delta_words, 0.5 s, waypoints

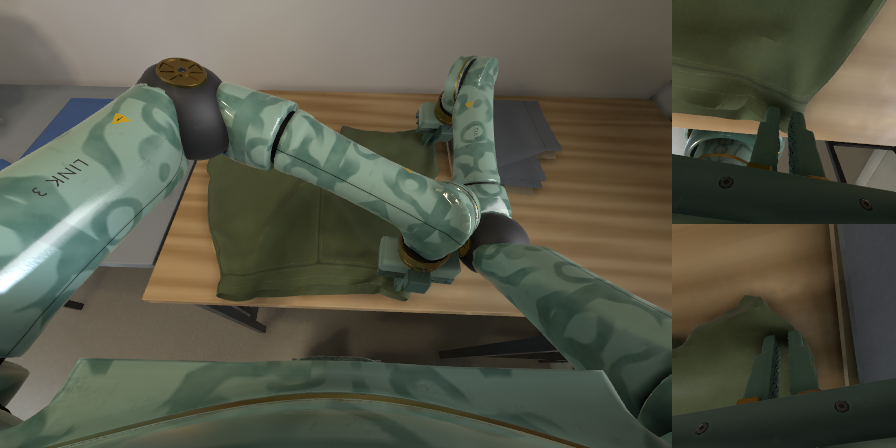R 238 466 507, 1 94 34, 100 0 -3, 10. L 124 461 132, 2 99 -10, 99 -3 -14, 10. Base. Camera 1271, 0 87 49, 100 0 0

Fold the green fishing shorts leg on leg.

R left 1 down 3 away 1 tipaway 0 L right 1 down 2 near 1 tipleft 2 B500500500
